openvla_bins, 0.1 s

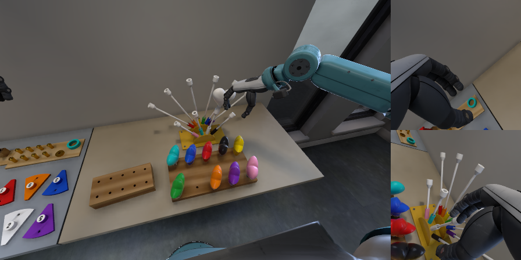R 143 -71 524, -11 70 71, -76 -51 39, 50, tips 15 14 124, 24 80 125, 6 80 125. L -450 -63 332, 1 67 75, 22 73 -65, 36, tips 15 -22 125, 24 -72 125, 6 -73 125. Base. Head -13 48. Camera 625, 0 -67 -74

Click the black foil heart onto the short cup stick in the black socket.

126 137 134 130 122 116 134 128 128 128 128 128 128 128 128 128 128 128 128 128 128 128 94 128 128 128 128 128 128 128 128 128 128 128 128 128 128
